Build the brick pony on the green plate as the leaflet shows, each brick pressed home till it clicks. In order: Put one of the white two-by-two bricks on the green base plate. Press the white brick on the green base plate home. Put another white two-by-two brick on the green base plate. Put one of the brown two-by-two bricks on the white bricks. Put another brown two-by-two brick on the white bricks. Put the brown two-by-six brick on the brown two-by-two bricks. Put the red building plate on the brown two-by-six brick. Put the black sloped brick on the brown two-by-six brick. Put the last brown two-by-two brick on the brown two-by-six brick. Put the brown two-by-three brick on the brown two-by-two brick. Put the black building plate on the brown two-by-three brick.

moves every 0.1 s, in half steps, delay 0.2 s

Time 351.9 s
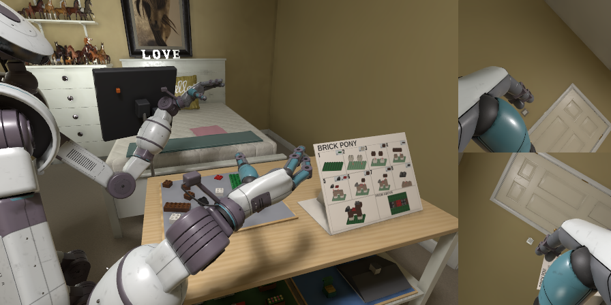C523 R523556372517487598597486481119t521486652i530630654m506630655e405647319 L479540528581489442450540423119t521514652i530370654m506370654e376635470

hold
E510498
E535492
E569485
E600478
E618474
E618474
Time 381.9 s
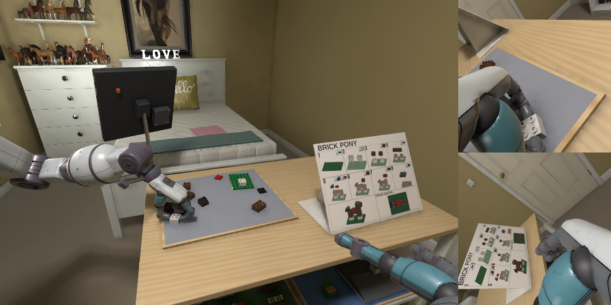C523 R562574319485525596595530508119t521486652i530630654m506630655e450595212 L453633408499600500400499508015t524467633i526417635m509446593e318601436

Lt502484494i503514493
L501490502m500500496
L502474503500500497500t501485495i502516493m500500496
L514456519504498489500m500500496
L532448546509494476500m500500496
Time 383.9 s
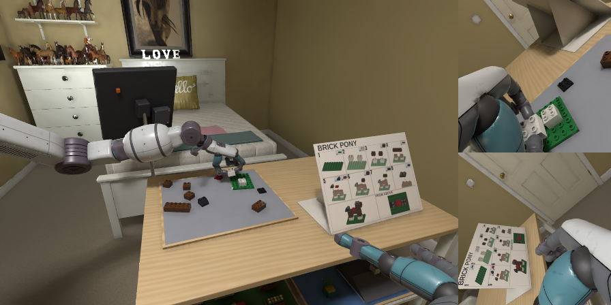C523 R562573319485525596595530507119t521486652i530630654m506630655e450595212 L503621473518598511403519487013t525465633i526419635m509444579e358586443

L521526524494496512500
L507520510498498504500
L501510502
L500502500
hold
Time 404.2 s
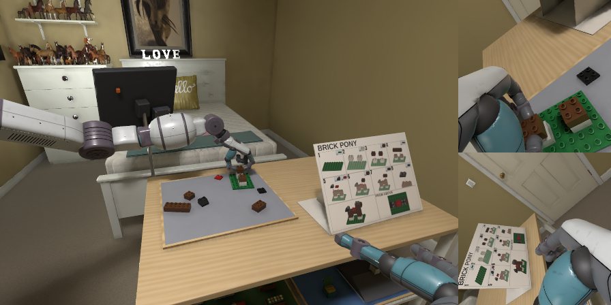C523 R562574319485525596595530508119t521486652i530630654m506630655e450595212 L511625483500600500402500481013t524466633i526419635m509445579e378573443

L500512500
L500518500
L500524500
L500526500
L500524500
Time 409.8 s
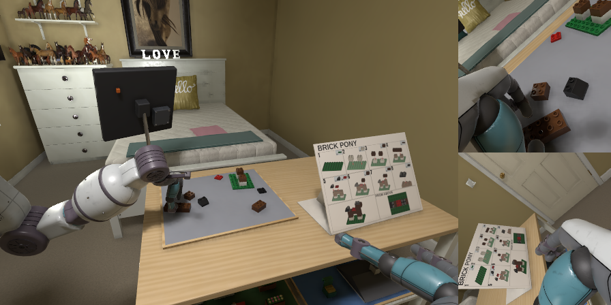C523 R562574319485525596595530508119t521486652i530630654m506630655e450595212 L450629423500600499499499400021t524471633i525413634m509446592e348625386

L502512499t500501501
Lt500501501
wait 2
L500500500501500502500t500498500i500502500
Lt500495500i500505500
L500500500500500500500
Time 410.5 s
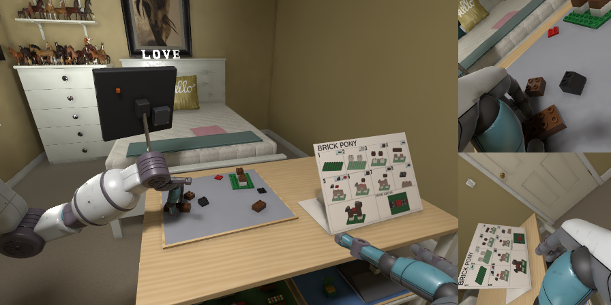C523 R562574319485525596595530508119t521486652i530630654m506630655e450595212 L450633424500600500499500400021t524471633i525413635m509446592e346625384

Li501505500
Lt500498500i501505500
Lt500500499i500503499
Lt501493497i501508497m500500497
Lt501487494i502513493m500501496
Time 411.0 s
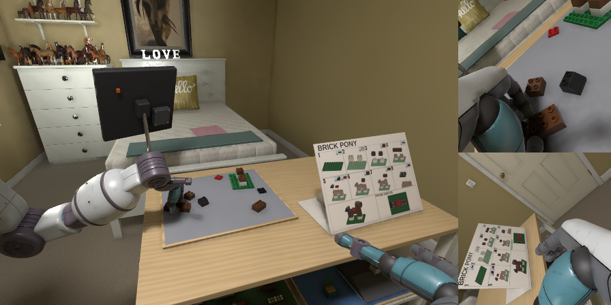C523 R562574319485525596595530508119t521486652i530630654m506630655e450595212 L450633424500600500499500400014t524467634i526419636m509446592e346625384

L500498500t502486494
L502484503502504499500t502484494i503516493m500500496
L508466507504510495500m500500496
L524456522511522484500m500500496e483494535
L540458537518532474500m500500496e463494547
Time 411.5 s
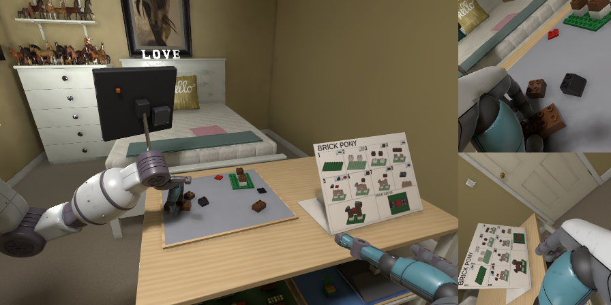C523 R562574319485525596595530508119t521486652i530630654m506630655e450595212 L451631424500600501497501400012t525466633i526419635m509446587e346625385

L553464548523538468500e449492555
L559468553526540468500m500500496e447486559
L571472562526546475500e462476576
L581476569525552486500e482462593
L588480574523554498500m500498498e502450606
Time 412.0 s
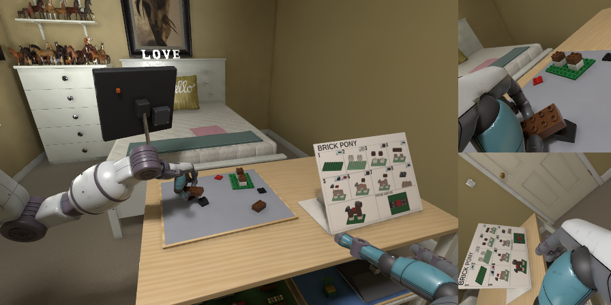C523 R562573319485525596595530508119t521486652i530630654m506630655e450595212 L464621435524596515469522407012t525466633i526419635m509446581e338623397

L590480578521556502500e514438609
L591484579519556506500e523430608
L590486577516556508500e533420605
L589488576509554516500e553404605
L586492575499550526500
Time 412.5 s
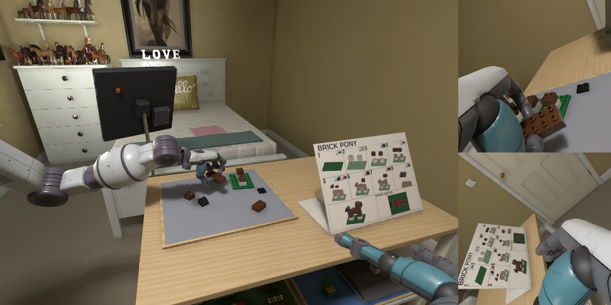C523 R562574319485525596595530508119t521486652i530630654m506630655e450595212 L488616455530593520430536438013t525466633i526419635m509444579e341609423

L580494570489544533500
L571498562485538536500
L559502549484530532500
L545506537485524524500
L527512522490518513500
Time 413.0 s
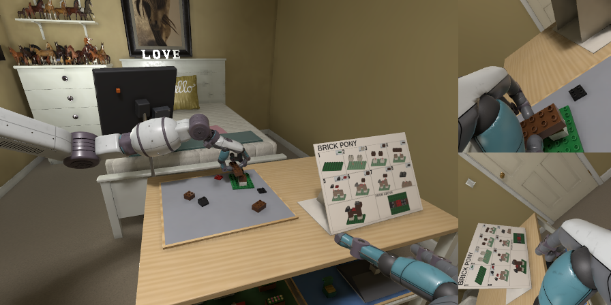C523 R562574319485525596595530507119t521486652i530630654m506630655e450595212 L507616471509599507405511471013t525466633i526419635m509444579e362583444

L514512512495512506500
L504510505
L501502502500502500500
hold
hold
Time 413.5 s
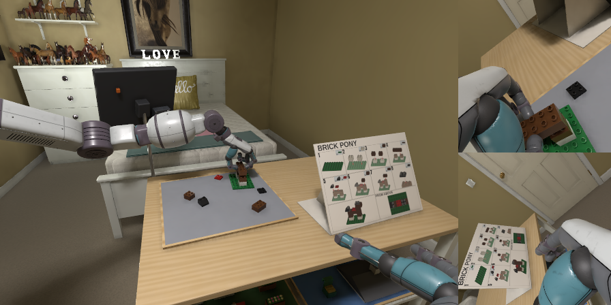C523 R562574319485525596595530508119t521486652i530630654m506630655e450595212 L512619475500600500402500482013t525466633i526419635m509444579e377572444

hold
L501504502
L502506503
L501508502498502501500
L500508500
L500510500500500500500
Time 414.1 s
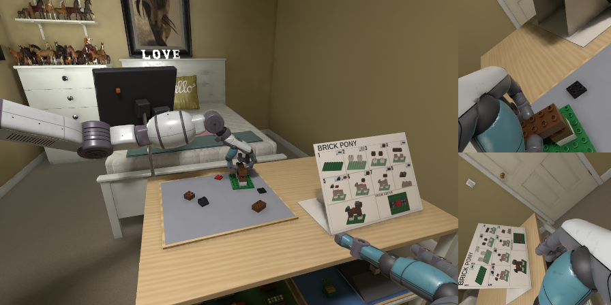C523 R562574319485525596595530508119t521486652i530630654m506630655e450595212 L512619475500600500402500482013t525466633i526419635m509444579e377573444

L500510500
L500514500
L500518500
L500524500
L500530500
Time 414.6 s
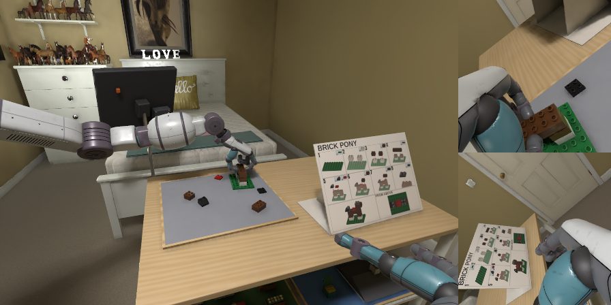C523 R562573319485525596595530508119t521486652i530630654m506630655e450595212 L512621475501600500402501482013t525466633i526419635m509444579e377573444

L500532500t501485495i503517492
L501532502
hold
hold
L501522502
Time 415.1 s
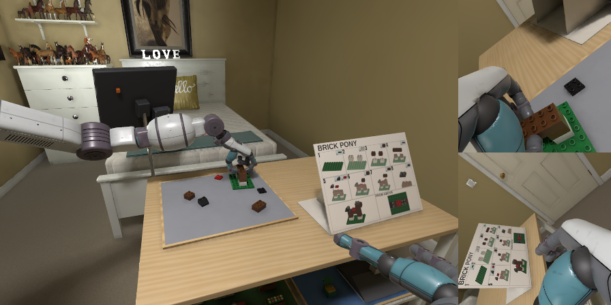C523 R561573318485525596595530508119t521486652i530630654m506630655e450595213 L512622475501600500402501482013t525466632i526419635m509444579e377574443

L501516502
L500510500
L500506500
hold
L500506500
hold
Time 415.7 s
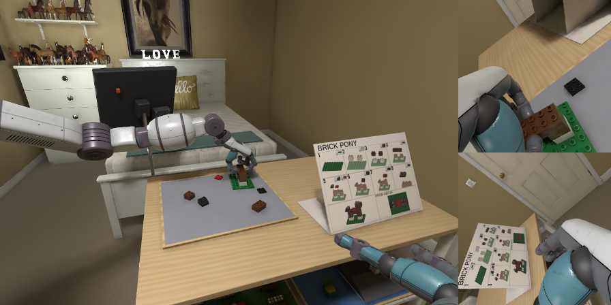C523 R562574319485525596595530508119t521486652i530630654m506630655e450595212 L512622475500600500402500482013t525466633i526419635m509444579e377574443

hold
L500504500t501488496i502512495
L500502500t500496499i500504499
L500500500t500501500i500499500
L501500502
L501498502t500501500
L500494500t500501500i500499500
L500488500t500504500i500497500
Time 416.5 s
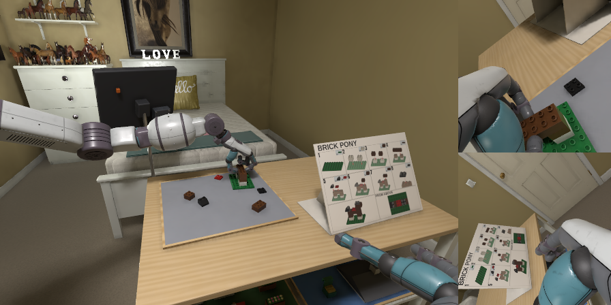C523 R562573319485525596595530508119t521486652i530630654m506630655e450595212 L512622475500600500402500482015t525467633i526418635m509444579e377573443

L500482500t500508501i499492499m500501504
L498470501500498500500t500508500i499491500m500500507
L493464500502492499500t500504500i499495500m500500507
L477468502504476489500m500500508
L458484501508460481500m500500506e421544511
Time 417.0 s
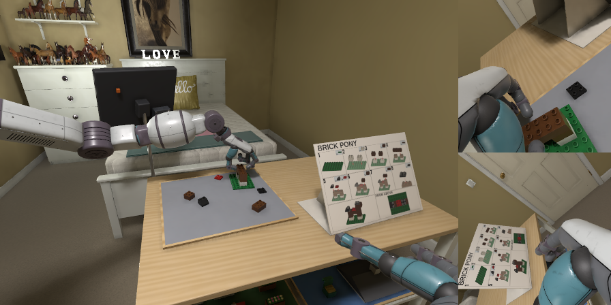C523 R562573319485525596595530508119t521486652i530630654m506630655e450595212 L512618475500600500402500482026t525474634i525410635m509445582e377572444

L444500505508450481500m500501505
L441508504504444485500m500500503
L442518506498442491500
L445524506496440495500
L446526508493440500500
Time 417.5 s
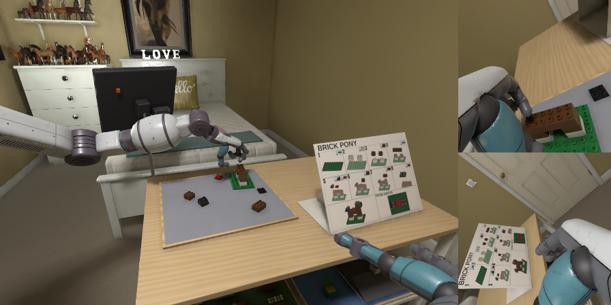C523 R562573319485525596595530508119t521486652i530630654m506630655e450595212 L502614477512599507415514449027t524475633i525409635m509446592e361582445

L447530509489442506500
L456530511488448511500
L467532509488458517500
L480526507489470516500
L489520506496480511500
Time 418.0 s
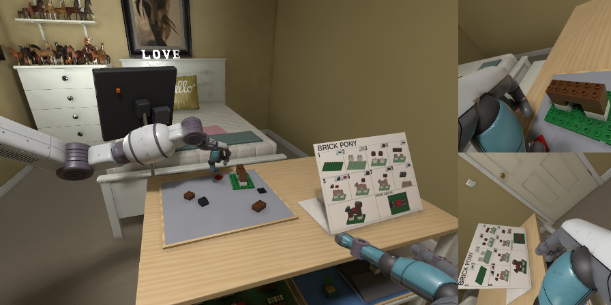C523 R562573319485525596595530508119t521486652i530630654m506630655e450595212 L488620479508600504451508413027t524475633i525409635m509445592e358592438

L496512501499490506500
L497506500
hold
hold
hold
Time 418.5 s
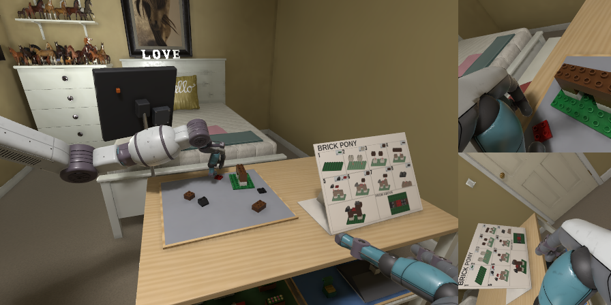C523 R562574319485525596595530508119t521486652i530630654m506630655e450595212 L485624480501600500465500406027t524475633i525409635m509445592e363592435

L504508509t500498500i500502500
L505518516498502501500i500501500
L505530516498504501500t500494499i501506499m500501498e501494504
L504538512t499498500i500502500m500500501
L502536506t500496499i501504499m500500499
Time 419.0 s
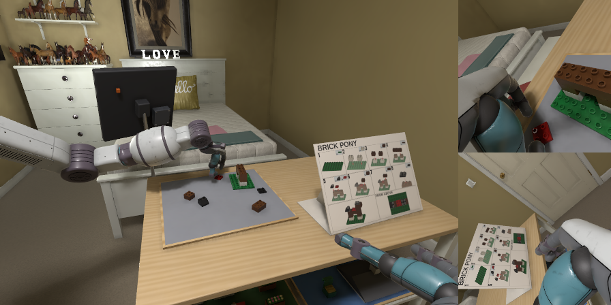C523 R562574319485525596595530508119t521486652i530630654m506630655e450595212 L486627482500600500464500407025t525474633i525410635m509445592e364592435

L500532500t500501501i500499501m500500501
L499520498
L500514500t500501501
hold
L500506500
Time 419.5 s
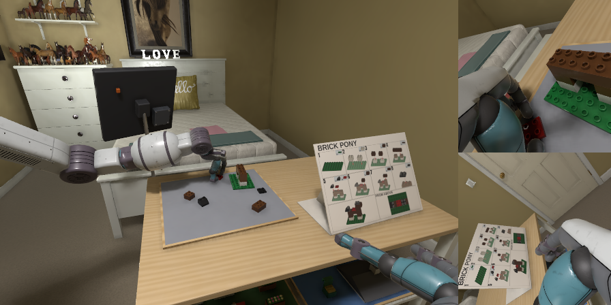C523 R562574319485525596595530508119t521486652i530630654m506630655e450595212 L486634483500600500463499407021t524471634i525413635m509446592e363592434

hold
Li499498501
L500504500t500498500i500501501
L500500500t500495500i500504501
L500498500
L500498500i501505500
Lt500498500i501505500
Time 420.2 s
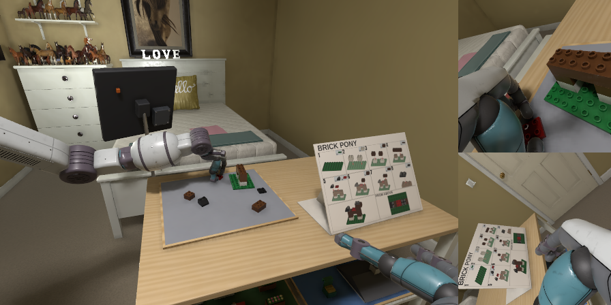C523 R562574319485525596595530508119t521486652i530630654m506630655e450595212 L486634483500600500463500407017t524468634i525415635m509446592e363593434

Li501505500
Lt500502499i500501499
Lt500499498i500502498m500500498
Lm500500497
Lt500496499i500504499m500500496
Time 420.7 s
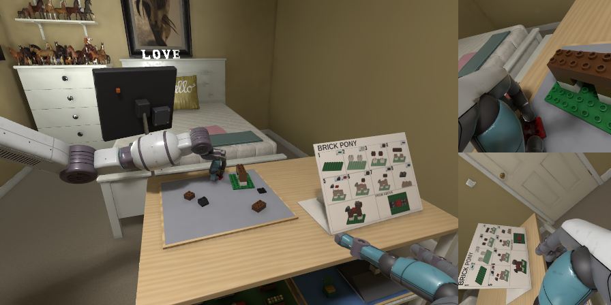C523 R562573319485525596595530508119t521486652i530630654m506630655e450595212 L486634483500600500463500407014t524467633i526420635m509446592e363592434

L500496500500502500500m500500497
L502482499502506499500t500496499i501505499m500500497
L504464499502512496500t500495498i501506498m500500497
L515446494509526488500i501507498m500500497
L526440488514540485500t500494498m500500497e463490527
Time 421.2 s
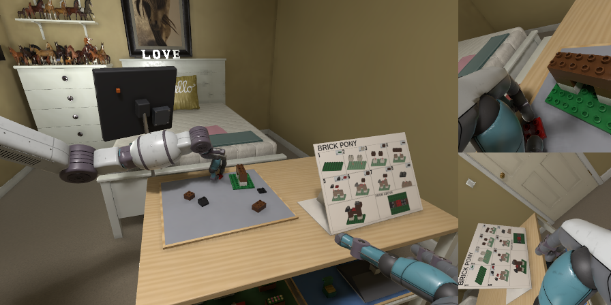C523 R562574319485525596595530508119t521486652i530630654m506630655e450595212 L486632483500600500460500408013t524466633i526420635m509446587e363592435

L538442484512552486500
L548446487507558492500t501492497i502508496m500500498
L556454485505560496500t501491497i502509496m500499498
L560460483503560500500
L560470483498558507500t501490496i501510496m500499498
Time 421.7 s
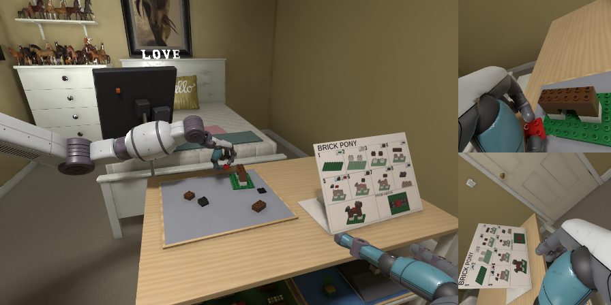C523 R562573319485525596595530508119t521486652i530630654m506630655e450595212 L496617480511599507428512432013t524466634i526420635m509446583e358588441

L561476485493554510500
L554490489490546513500t501489495i502511495m500500498
L541502492488536514500
L524512495492524509500
L512516496495514504500m500500498
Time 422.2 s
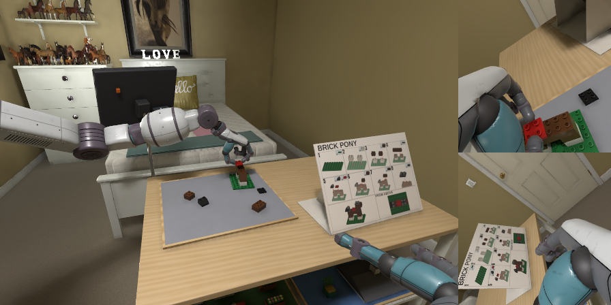C523 R562574319485525596595530508119t521486652i530630654m506630655e450595212 L510612476504600500404504472013t524466634i526420636m509444581e371574446

L503514500
hold
hold
hold
L502504499500496500500
L502506499501492502500
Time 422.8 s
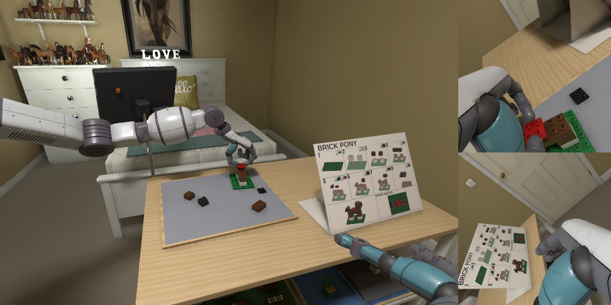C523 R562573319485525596595530508119t521486652i530630654m506630655e450595212 L512614476500600496402500481013t524466634i527420636m509444579e378571445

L502510499
L502508499
L500510500
L500510500
L498510501
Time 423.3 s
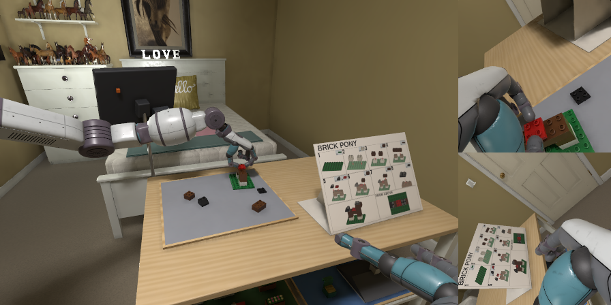C523 R562574319485525596595530508119t521486652i530630654m506630655e450595212 L513616475500600497403499477013t524466634i527420636m509444578e378571444

L500510500
L500512500e497500502
L500514500e497500502
L498514501
hold
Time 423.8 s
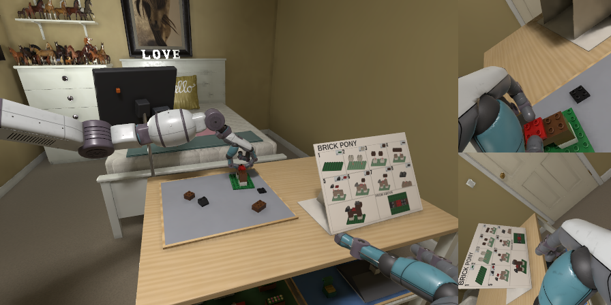C523 R562573319485525596595530508119t521486652i530630654m506630655e450595212 L513617475500600497403500477013t524466634i527420635m509444578e378572444

L500512500
hold
hold
L500514500
L500518500
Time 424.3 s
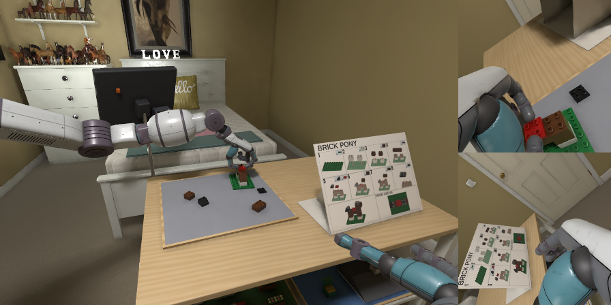C523 R562574319485525596595530508119t521486652i530630654m506630655e450595212 L513618475500600497403499477013t524466633i527420635m509444578e378572445

L500518500
L500518500
L500514500
L500510500
L500508500
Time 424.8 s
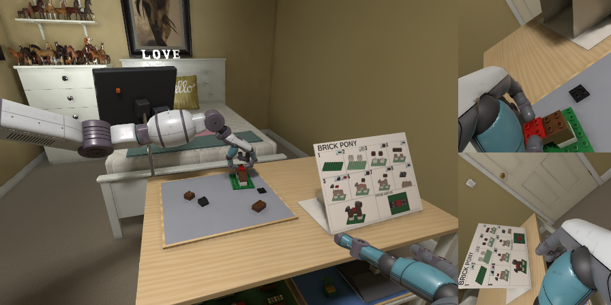C523 R562573319485525596595530508119t521486652i530630654m506630655e450595212 L513618475500600497403500477013t524466633i527420635m509444578e378572444

L500506500
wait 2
L500502500t501495498i500506498
L500500500t500500499i500501500
Lt500501500i500499500
L500498500
L500496500t500502500i500498500
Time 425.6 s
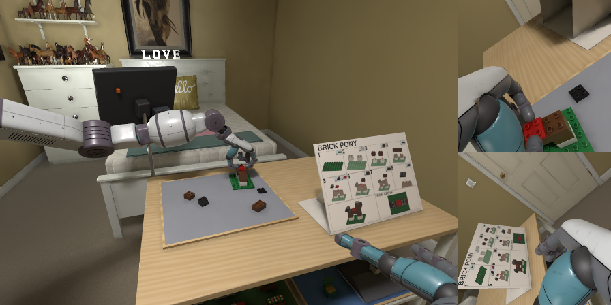C523 R562574319485525596595530508119t521486652i530630654m506630655e450595212 L513618475500600497403499477013t524466633i527420635m509444578e378572445

L500494500t500503500i499496500m500501503
L500488500t500506501i499493500m500500507
L500482500t500508501i498491499m500500507
L500470500500502500500t500505500i499493500m500500508
L498464497502508499500m499500507
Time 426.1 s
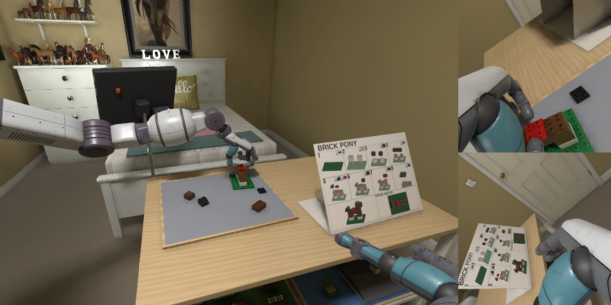C523 R562573319485525596595530508119t521486652i530630654m506630655e450595212 L513616475500600497403499477021t524471634i526414635m509445583e378571445

L490462490507524490500m499501506
L481472482512538483500
L472486476519546478500m500500502
L469494471522548476500
L466504468523550478500
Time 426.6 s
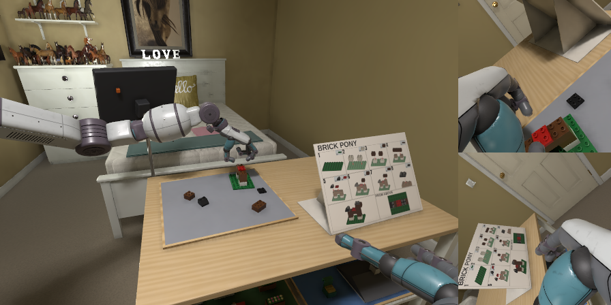C523 R562574319484525596595530508119t521486652i530630654m506630655e450595212 L511607473508600503400508497027t524475633i525409635m508446592e373571448

L468506467523552480500
L469508465524552485500
L469512465524554492500
L469512468523556500500
L471514467519556506500
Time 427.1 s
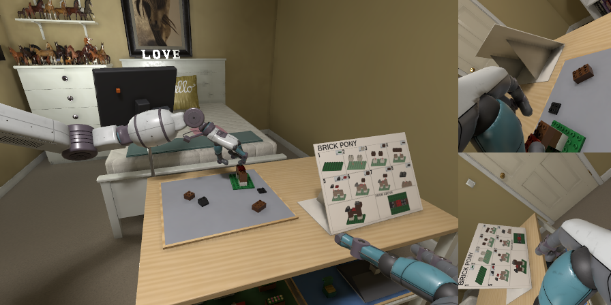C523 R562573319485525596595530508119t521486652i530630654m506630655e450595212 L503607465530594517412520544027t524475633i525409635m508445593e357577450

L471514467517556510500
L472514469517556512500e521470512
L472512469518556514500
L472514469518556514500
L472518469518558514500
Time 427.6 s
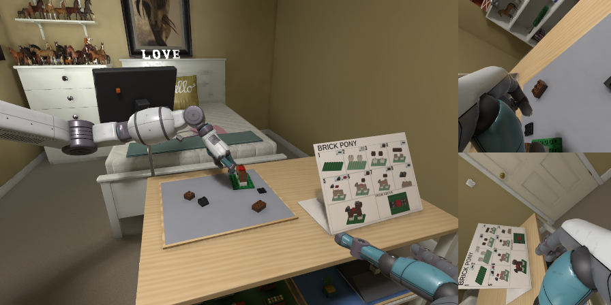C523 R562573319485525596595530508119t521486652i530630654m506630655e450595212 L496610457534592518444504583027t524475633i525409635m508445593e357574453

L472516469518558514500
L472514469518556514500
L473518468518556517500
L475518469513556520500
L475518469509554526500
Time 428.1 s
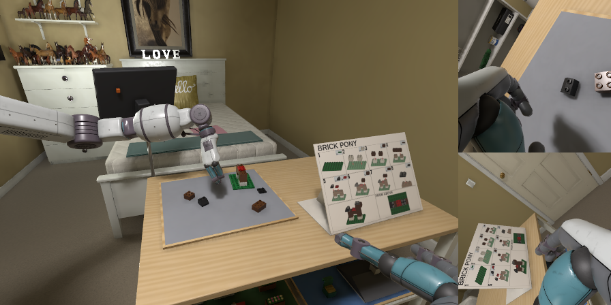C523 R562574319485525596595530508119t521486652i530630654m506630655e450595212 L488614449533593517492485598027t524475633i525409635m508445593e363568454

L476518471506552528500
L477518472501552532500
L478518474496552535500
L481520474493550535500e580462473
L484520475494546529500e570450480
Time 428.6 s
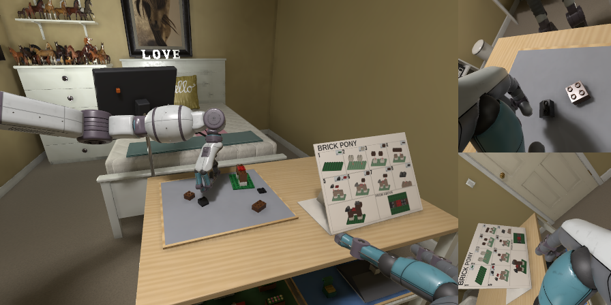C523 R562573319485525596595530508119t521486652i530630654m506630655e450595212 L481619441519598509542484589027t524475633i525409635m508445593e375563451

L486518481495540524500e558448484
L488516487495532516500e543462488
L492512493497522510500e528478491
L496506498
L500500500501504502500
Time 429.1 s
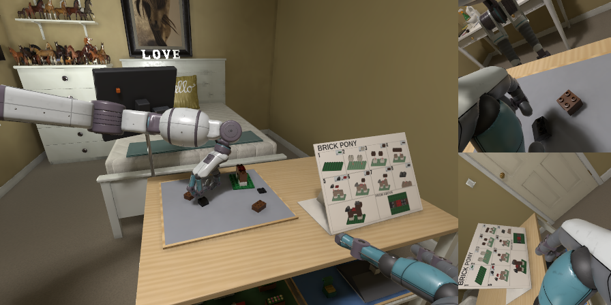C523 R562574319484525596595530508119t521486652i530630654m506630655e450595212 L476624435501600500573499568027t524475633i525409635m508445593e391552446

hold
hold
hold
L491508494t500496500i500504500e492500506
L483516490t500497499i500503499m500500499e484498512
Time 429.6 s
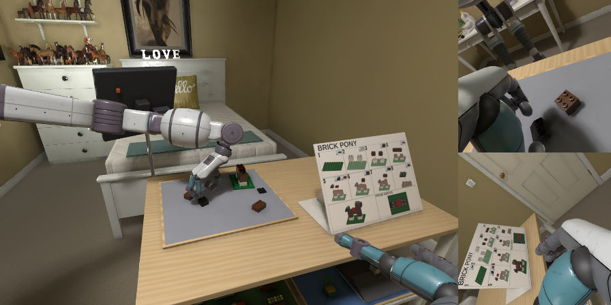C523 R562574319485525596595530508119t521486652i530630654m506630655e450595212 L476624435500600500575500566027t524475633i525409635m508445593e392551446

L481530492t500499500i500501500m500501500e487498510
L489536496497500500500t500500499i500501500m500501500e494504502
L494534499t500496499i500505499m500500498e498510497
L499526498t500500501i500501500m500499500e499510496
Lt500497500i500503499m500500499
